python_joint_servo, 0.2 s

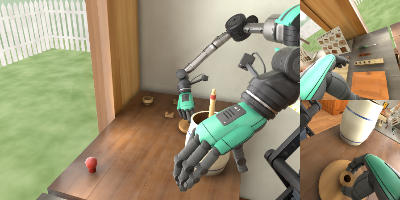R joints 81 78 -121 83 143 -57 -92, 324 -394 38, -25 9 -96, 35 94 0, 36, tips 16 20 124, 24 71 125, 7 69 125, -10 41 58, -21 40 53. L joints 48 41 -18 105 42 -98 24, 539 280 339, 0 0 -100, -100 0 0, 96, tips 15 12 123, 21 -106 124, 4 -106 125, -13 -107 122, -28 -104 102. Torso joints 346. Base. Camera 710 626 652, -16 -89 -42, -98 18 -1
right.servo_j([1.414, 1.363, -2.109, 1.440, 2.501, -0.988, -1.612])
right.gripper.move(0.036)
right.move_thumb(0.016, 0.020, 0.124)
right.move_index(0.024, 0.071, 0.125)
right.move_middle(0.007, 0.069, 0.125)
right.move_ring(-0.010, 0.041, 0.058)
right.move_little(-0.021, 0.040, 0.053)
left.servo_j([0.831, 0.723, -0.316, 1.832, 0.740, -1.703, 0.412])
left.gripper.move(0.096)
left.move_thumb(0.015, 0.012, 0.123)
left.move_index(0.021, -0.106, 0.124)
left.move_middle(0.004, -0.106, 0.125)
left.move_ring(-0.013, -0.107, 0.122)
left.move_little(-0.028, -0.104, 0.102)
torso.move(0.346)
base.move(0.000, 0.000, 0.000)

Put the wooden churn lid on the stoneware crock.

right.servo_j([1.431, 1.381, -2.105, 1.463, 2.475, -0.997, -1.585])
right.gripper.move(0.021)
right.move_thumb(0.016, 0.034, 0.121)
right.move_index(0.023, 0.063, 0.124)
right.move_middle(0.006, 0.061, 0.123)
right.move_ring(-0.010, 0.041, 0.057)
right.move_little(-0.021, 0.041, 0.052)
left.servo_j([0.831, 0.723, -0.315, 1.833, 0.740, -1.704, 0.412])
